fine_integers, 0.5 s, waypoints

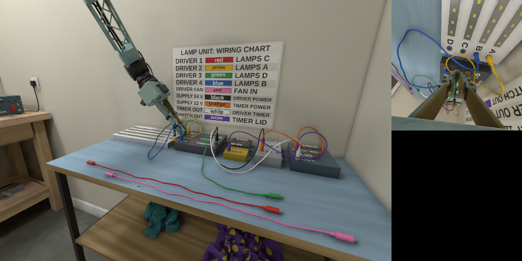R 897 -281 925, 4 -63 -78, 100 8 -1, 12. Camera 185 -648 1155, 89 36 -29, 38 -92 0
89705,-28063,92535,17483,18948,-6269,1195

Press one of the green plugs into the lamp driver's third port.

89690,-28049,91221,17521,18933,-6159,41
